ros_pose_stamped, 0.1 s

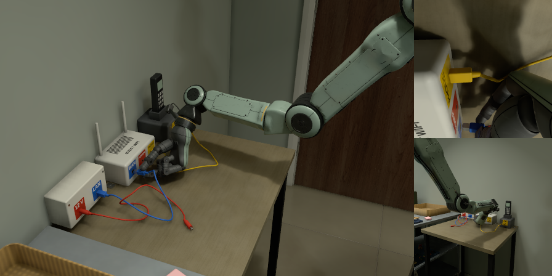R 720 129 827, 49 85 -16, -40 5 -92, 0, tips 14 44 149, 22 68 151, 8 54 75, -13 51 67. Base. Camera 133 1035 1608, 34 -78 -53, -92 -40 0
pose: {position: {x: 0.7201, y: 0.1291, z: 0.8268}, orientation: {x: -0.687, y: 0.332, z: -0.047, w: 0.645}}
gripper: {position: 0.0000}
thumb: {thumb_x: 0.0137, thumb_y: 0.0440, thumb_z: 0.1487}
index: {index_x: 0.0221, index_y: 0.0682, index_z: 0.1513}
middle: {middle_x: 0.0085, middle_y: 0.0538, middle_z: 0.0755}
ring: {ring_x: -0.0135, ring_y: 0.0515, ring_z: 0.0673}
base: {forward: 0.0000, left: 0.0000, turn_left: 0.000}

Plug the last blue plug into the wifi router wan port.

pose: {position: {x: 0.7217, y: 0.1290, z: 0.8269}, orientation: {x: -0.688, y: 0.326, z: -0.031, w: 0.647}}
thumb: {thumb_x: 0.0199, thumb_y: 0.0558, thumb_z: 0.1456}
index: {index_x: 0.0237, index_y: 0.0556, index_z: 0.1473}
middle: {middle_x: 0.0079, middle_y: 0.0535, middle_z: 0.0761}
ring: {ring_x: -0.0135, ring_y: 0.0507, ring_z: 0.0677}
base: {forward: 0.0001, left: 0.0000, turn_left: 0.000}
